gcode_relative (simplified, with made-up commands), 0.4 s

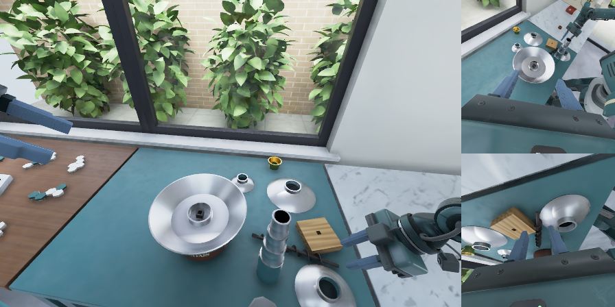R 371 -229 79, 10 48 -87, -99 6 -9, 40. L 318 312 374, 36 -69 -63, -89 -46 0, 76. Base. Head 8 36. Camera 116 13 524, 80 12 -59, 14 -99 0

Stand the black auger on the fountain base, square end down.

T1 G91 G1 X-3.8 Y-13.2 Z-11.7 A2.0 B4.0 C-8.1 S40.0
